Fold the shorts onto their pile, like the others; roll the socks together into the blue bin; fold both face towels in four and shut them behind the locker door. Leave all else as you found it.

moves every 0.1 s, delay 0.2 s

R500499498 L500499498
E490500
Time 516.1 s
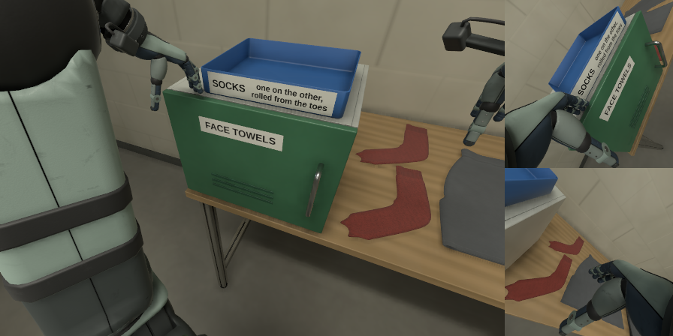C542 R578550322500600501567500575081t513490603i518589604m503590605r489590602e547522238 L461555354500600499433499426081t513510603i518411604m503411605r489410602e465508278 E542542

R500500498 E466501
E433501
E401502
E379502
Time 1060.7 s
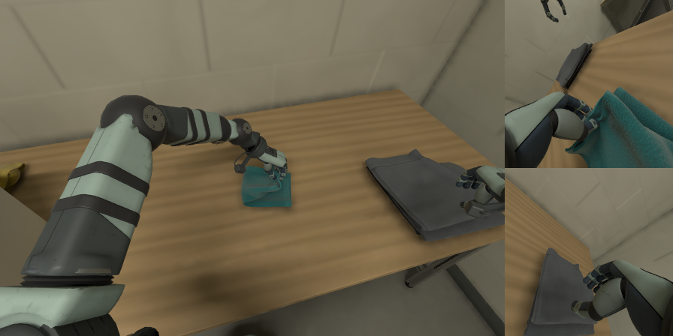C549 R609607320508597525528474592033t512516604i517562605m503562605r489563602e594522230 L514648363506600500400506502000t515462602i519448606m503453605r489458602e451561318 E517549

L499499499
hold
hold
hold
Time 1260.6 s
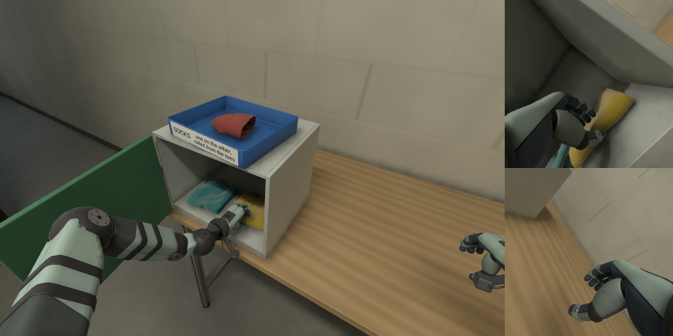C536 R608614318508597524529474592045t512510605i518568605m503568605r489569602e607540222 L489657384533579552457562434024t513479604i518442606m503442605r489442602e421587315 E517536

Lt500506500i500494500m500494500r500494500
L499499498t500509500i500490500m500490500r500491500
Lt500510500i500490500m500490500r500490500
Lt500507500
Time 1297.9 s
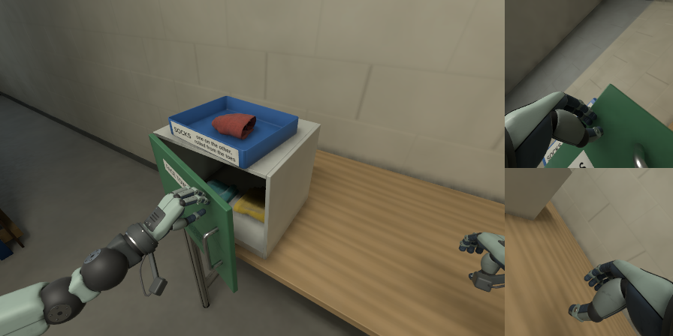C536 R609614319508597524529474592045t512510605i518568605m503568605r489569602e608540223 L471596341563542565471591469013t513474604i517448605m503448605r490447602e375592262 E517536

L518500514500497500500
L516499513500497500500
L513499512500496500500
L512499511500496500500
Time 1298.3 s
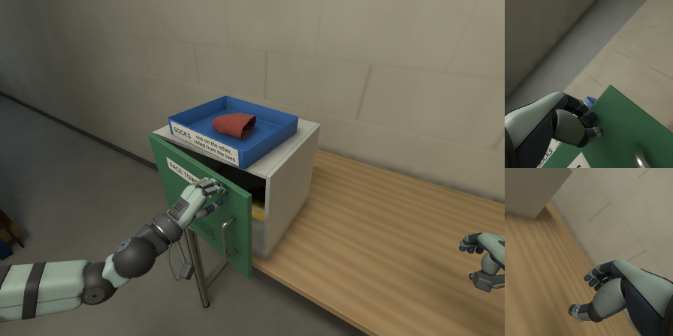C536 R609614319508597524529474592045t512510605i518568605m503568605r489569602e607540222 L479596348559542569472591468013t513474604i517448605m503448605r490447602e382582282 E517536

L510499510500496500500
L509499509501496500500
L508499508501497500500
L507499507500498500500
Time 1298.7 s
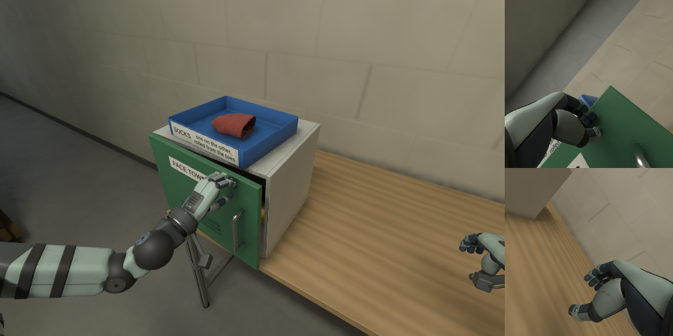C536 R608614319508597524529474592045t512510605i518568605m503568605r489569602e607540222 L484596353555543572474591466013t513474604i517448605m503448605r490447602e389578292 E517536

L506499506500498500500
L505499505
L503499504500499500500
L502499503
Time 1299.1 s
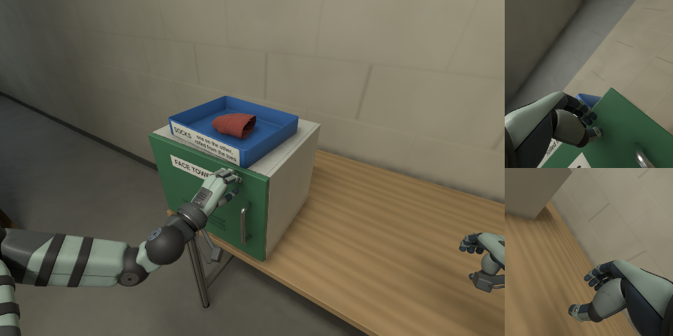C536 R608614319508597524529474592045t512510605i518568605m503568605r489569602e607540222 L487596357552542574475591466013t513474604i517448605m503448605r490447602e394576298 E517536

L502499502
hold
hold
hold
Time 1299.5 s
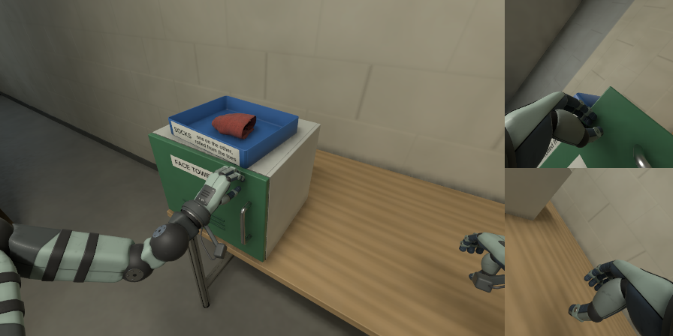C536 R608614319508597524529474592045t512510605i518568605m503568605r489569602e607540222 L488596358552542574475591466013t513474604i517448605m503449605r490447602e396576299 E517536

hold
hold
Li501499501m500499501
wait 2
Lm500498500
hold
Li500498500
Rm500501500 Lt500501500i500496500m500497500r500499500
L498500498
Rt500499500i500501500m500502500r500501500 L496500496499500500500t500502500i500495501m500496501r500498500
Rt500498500i500502500m500502500r500502500 L493499495498500501500t500503500i500496500r500497500
Rm500501500r500501500 L490499493i500499500m500499500
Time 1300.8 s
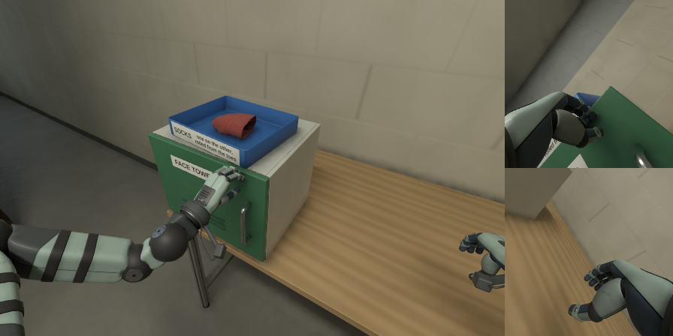C536 R608614319508597524529474592045t512510605i518568605m503568605r489569602e607540222 L487596358552542574475591465016t513474604i518446605m503446605r490447602e396576299 E517536

Rt500497500i500503500m500503500r500503500 L487499491498500501500t500504500i500497500m500497500r500496500
Rt500499500i500501500m500501500r500501500 L487499491497500502500t500502500i500499500m500499500r500498500
Rt501496500i500503500m500504500r500504500 L486499492497500502500t500505500i500496500m500496500r500496500
Rt501498500i500501500m500501500r500502500 L486500492497500502500t500501500i500499500m500499500r500499500
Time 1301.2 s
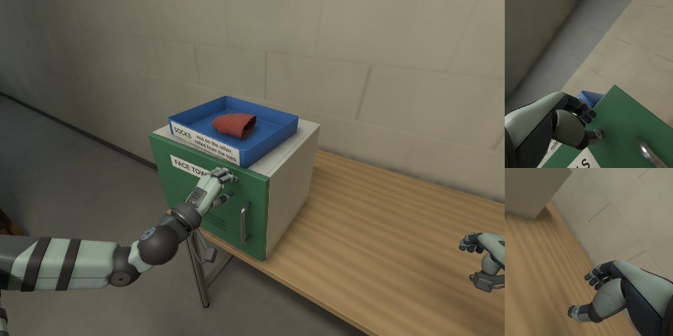C536 R608614319508597524529474592050t512508605i518571605m503571605r489571602e607540222 L483596355551546573474589462022t513478604i518443605m503443605r490443602e391576294 E517536

Rt500496500i500504500m500504500r500504500 L486500493498500502500t500504500i500496500m500496500r500496500
Rt500498500i500502500m500501500r500501500 L486500493498500502500t500501500i500499500m500499500r500499500
Rt500496500i500504500m500504500r500503500 L486501493497500502500t500505500i500496500m500496500r500496500
Rt500498500i500502500m500502500 L486501493497500502500t500501500i500499500m500499500r500499500
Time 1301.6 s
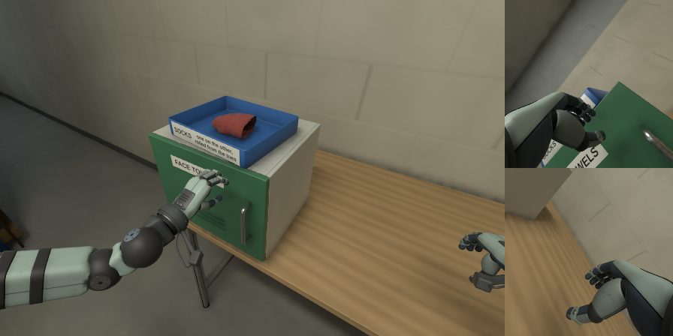C536 R609614319508597524529474592056t513505605i518573606m503574605r489574602e607540222 L477596353550550571471587459028t512481604i518440605m503440605r489440602e384578285 E517536

Rt500497500i500503500m500504500r500504500 L485502494497500502500t500504500i500496500m500496500r500496500
Rm500502500r500502500 L485503495497500502500t500501500i500499500m500499500r500499500
Rt500496500i500503500m500503500r500503500 L485503495497500502500t500504500i500496500m500496500r500496500
Rt500498500 L485503495497500502500t500501500i499500500m500499500r500499500
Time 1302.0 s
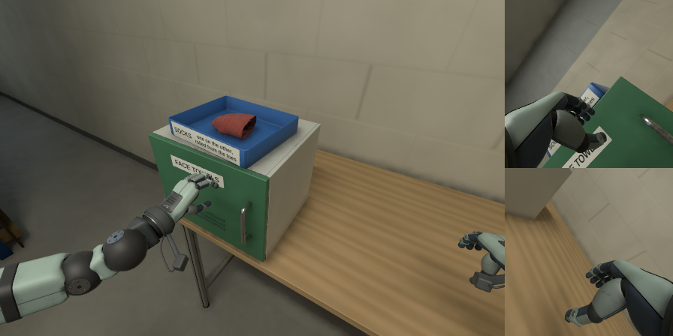C536 R609614319508597524529474592062t513502605i518577606m503577605r489577602e608540222 L471598350548555569469584455034t512484604i518437606m503437606r489437602e378585274 E517536

Rt500497500i500503500m500503500r500503500 L485504495497500502500t500504500i500496500m500496500r500496500
L485505495497500502500t500501500i500499500m500499500r500499500
Rt500497500i500503500m500503500r500503500 L484505496497500502500t500504500i500496500m500496500r500496500
L484506497497500502500t500501500i500499500m500499500r500499500
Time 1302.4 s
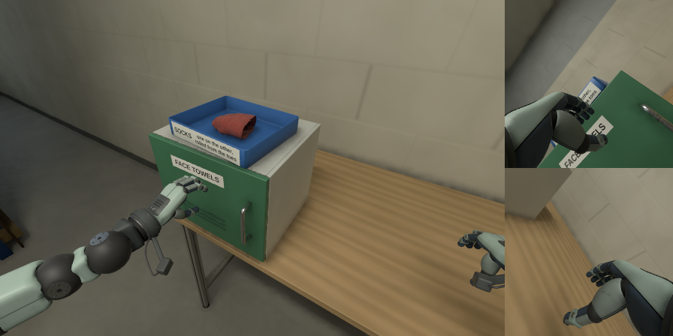C536 R609614319508597524529474592068t512499605i518580606m503580605r489580602e608540222 L464600349546559566466581451040t512487604i518434606m503434606r489434602e375593265 E517536

Rt500497500i500503500m500503500r500503500 L484507497497500502500t500504500i500496500m500496500r500496500
L485507497497500502500t501501500i500499500m500500499r500499500
Rt500498500i500502500m500503500r501503500 L486506497498500502500t501504500i500496500m500497500r500496500
Rt500498500i500502500 L487506498498500502500t500501500i500499500m500499500r500499500
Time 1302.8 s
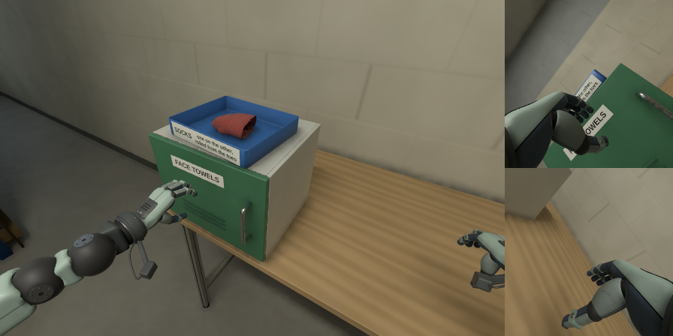C536 R609614319508597524529474592075t512495605i518583606m503583605r489583602e608540222 L457603347544564563464577448046t512489604i518431606m503431606r489431602e375598257 E517536

L489505498t500505500i500496500m500496500r500496500
L492504499499500501500t500507500i500494500m500493500r500494500
L496502499499500501500t500510500i500491500m500490500r500491500
Lt500511500i500489500m500489500r500489500
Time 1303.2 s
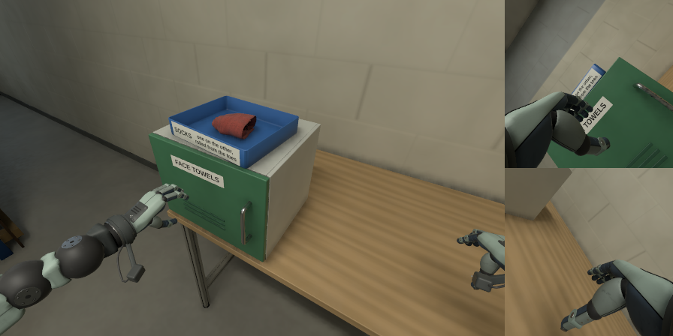C536 R609614319508597524529474592079t512493604i518586605m503585605r490585602e608540223 L452606347543566561462575446054t513494604i518427606m503427605r489427602e375601252 E517536

Lt500510500i500491500m500490500r500490500
Lm500494500
hold
hold
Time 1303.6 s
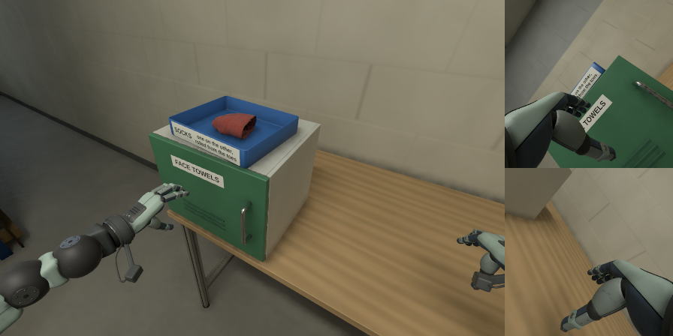C536 R609614319508597524529474592080t512493604i518586605m503585605r490585602e608540222 L451606347542567561462574445077t512505604i518415606m503416605r489416602e375600251 E517536

hold
R500500500
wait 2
L499500499
hold
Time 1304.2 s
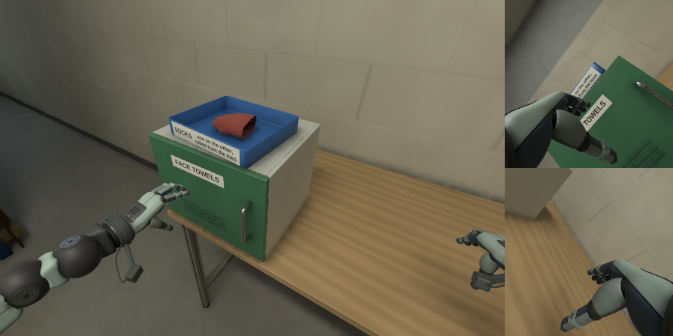C536 R609614319508597524529474592080t512493604i518586605m503585605r490585602e608540223 L451606347542567561462574445080t512507604i518415606m503415605r489414602e375600252 E517536

L500499499 E494500
E476500
L500499499 E448501
E416502
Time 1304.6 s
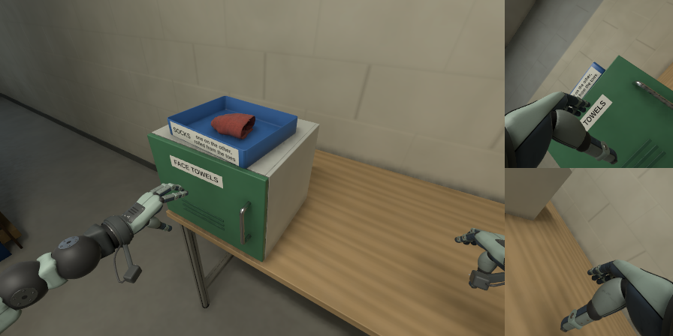C536 R607614321508597525528474592080t512493604i518586605m503585605r490585602e608540224 L450606346542567562462574445080t512507604i518415606m503415605r489414602e374601250 E517536

E387502
R500499498 E364503
E349503
E344503
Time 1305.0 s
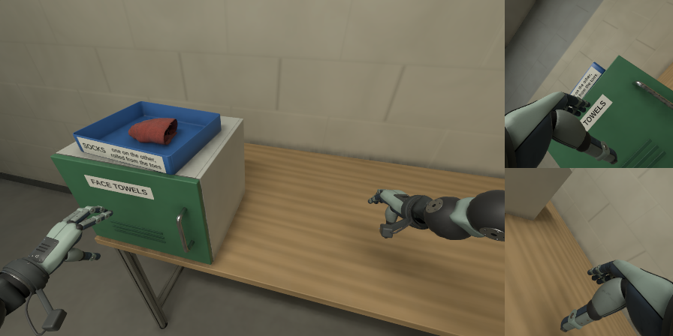C536 R565614354498597526493474596080t512493604i518586605m503585605r490585602e600540265 L409606322517567572485574435080t512507604i518415606m503415605r489414602e373600205 E495536

E349503
E364503
E388503
E419502
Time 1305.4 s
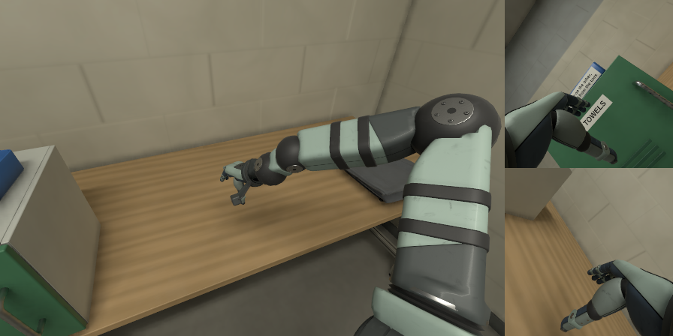C537 R471613370483597519435474572080t512493604i518586605m503585605r490585602e554540321 L368606248469567567528574439080t512507604i518415606m503415605r489414602e412600134 E457537

hold
hold
hold
hold
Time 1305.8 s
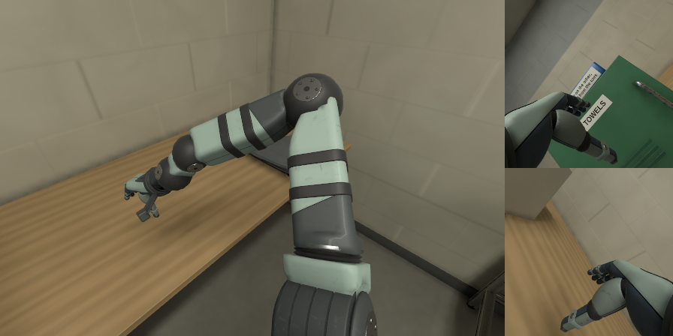C537 R424613353477597512415474546080t512493604i518586605m503585605r490585602e519540335 L367606204448567553547574452080t512507604i518415606m503415605r489414602e447600111 E438537

hold
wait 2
R502503495
R504507490500499501500
R506512484501498502500
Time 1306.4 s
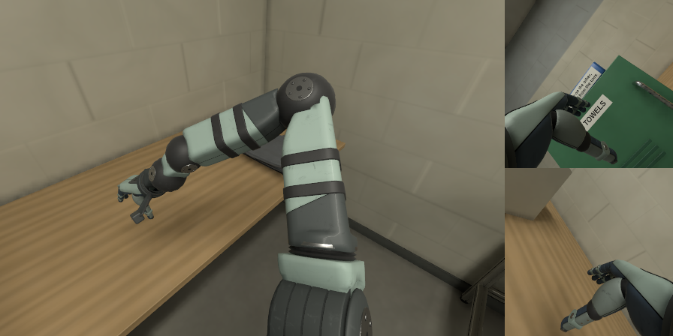C537 R422613352477597512414474545080t512493604i518586605m503585605r490585602e517540335 L368606202447567552547574453080t512507604i518415606m503415605r489414602e449600110 E437537

R508516479501498502500
R509519475501498502500
R509520473501497503500
R509521472501497503500
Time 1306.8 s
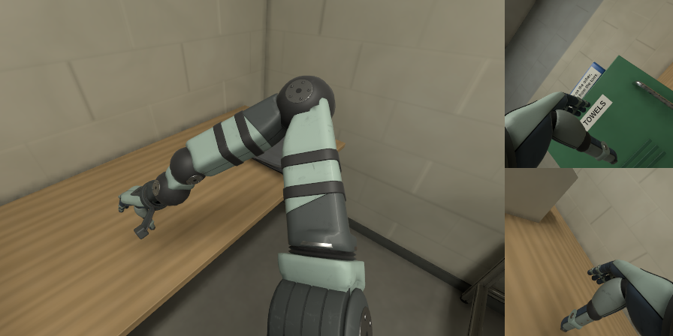C537 R424618346475596512414472543080t512493604i518586605m503585605r490585602e517541336 L368606202447567552547574453080t512507604i518415606m503415605r489414602e449600110 E437537

R510521472501497503500
R510521471501497503500
R510521472501497502500
R509521472501497502500
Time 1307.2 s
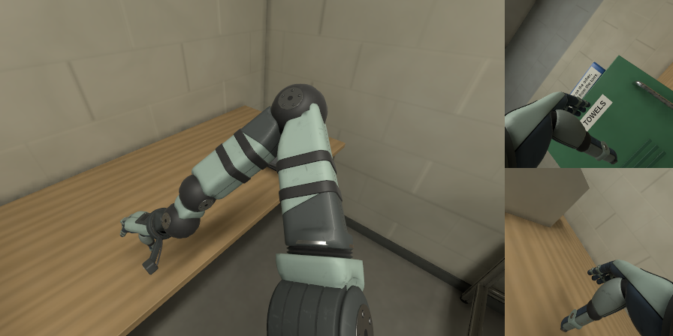C537 R428627334471595513413468539080t512493604i518586605m503585605r490585602e516545339 L368606202447567552547574453080t512507604i518415606m503415605r489414602e449600110 E437537

R508522471500497503500
R509522471500497503500
R509520472501497503500
R508516477501497502500
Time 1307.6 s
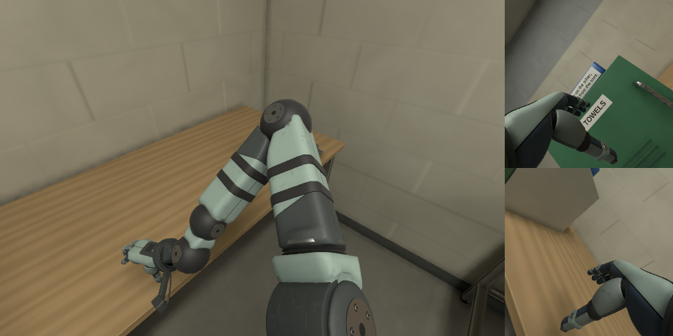C537 R431637322467593513413464534080t512493604i518586605m503585605r490585602e511554343 L368606202447567552547574453080t512507604i518415606m503415605r489414602e449600111 E437537

R506513483501498502500
R504511484501498502500
R505511486501498502500
R505511486
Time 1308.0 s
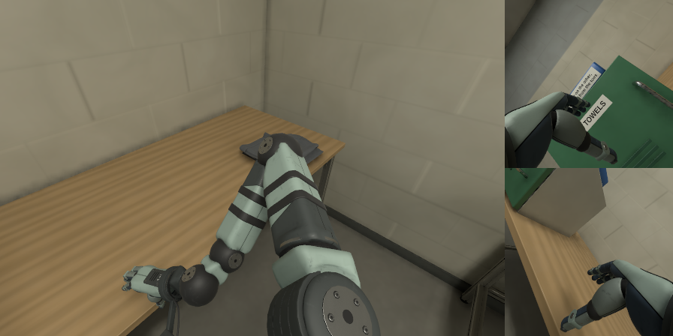C537 R434645311464592513413461531080t512493604i518586605m503585605r490586602e511575348 L368606202447567552547574453080t512507604i518415606m503415605r489414602e449600110 E437537

R506512485501498502500e488557489
R506512485e501556487
R506511488501499502500e515550486
R505507492e517535488
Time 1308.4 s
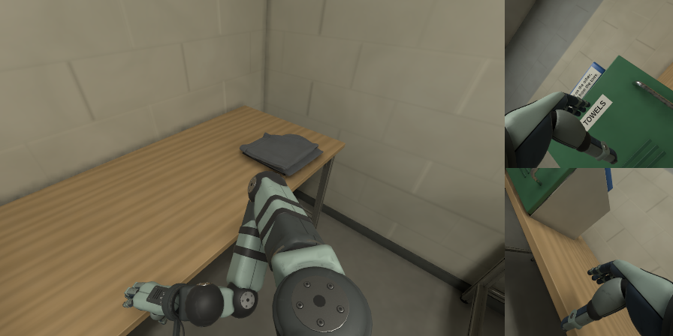C537 R436650305462591512413460528080t512493604i518586605m503585605r490586602e506599346 L368606202447567552547574453080t512507604i518415606m503415605r489414602e449600110 E437537

R503503496e508516494
Re502503499
R500500500
hold
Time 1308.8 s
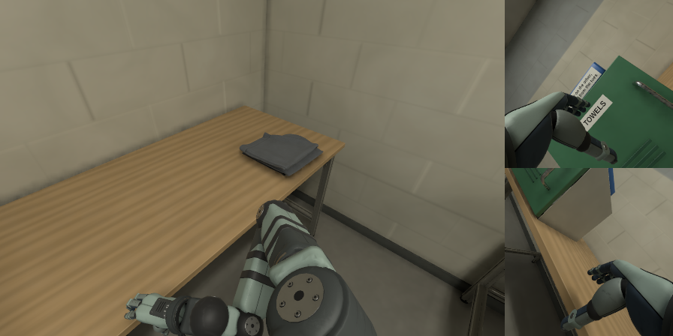C537 R437653301460591513413458528080t512493604i518586605m503585605r490585602e510614341 L368606202447567552547574453080t512507604i518415606m503415605r489414602e448600111 E437537

hold
hold
hold
hold
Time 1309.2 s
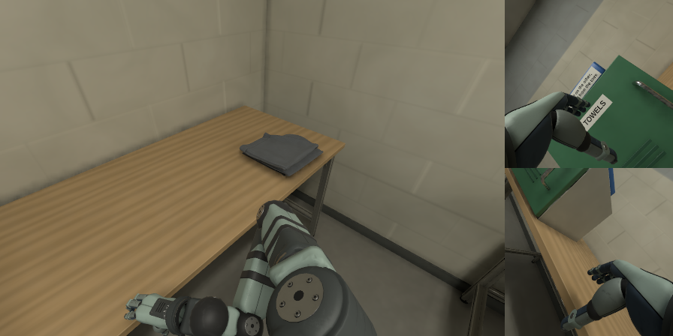C537 R437653301460591513414458528080t512493604i518586605m503585605r490585602e511614341 L368606202447567552547574453080t512507604i518415606m503415605r489414602e449600111 E437537

hold
hold
hold
hold
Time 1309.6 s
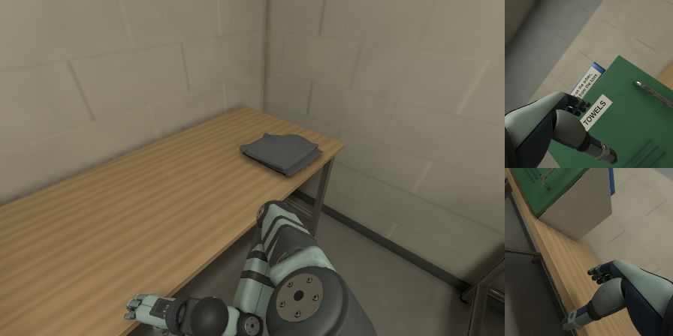C537 R437653301460591513413458527080t512493604i518586605m503585605r490585602e511614341 L368606202447567552547574453080t512507604i518415606m503415605r489414602e449600111 E437537

hold
hold
hold
hold
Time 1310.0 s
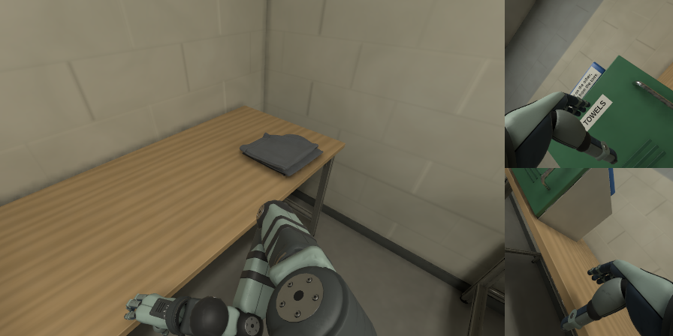C537 R437653301460591513413458527080t512493604i518586605m503585605r490585602e511614341 L368606202447567552547574453080t512507604i518415606m503415605r489414602e449600111 E437537

done
